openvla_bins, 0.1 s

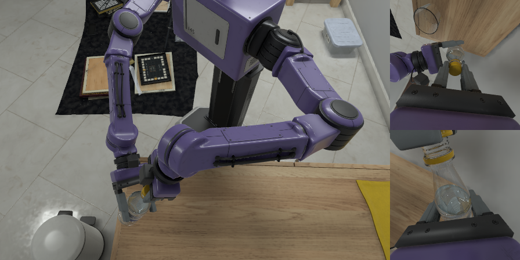R -148 218 688, 25 96 -10, -81 15 -57, 65. L -107 142 607, -43 51 75, 15 85 -50, 30. Camera 860, 2 -49 -87

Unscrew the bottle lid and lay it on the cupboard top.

128 128 128 128 128 128 160 135 123 124 126 134 131 67
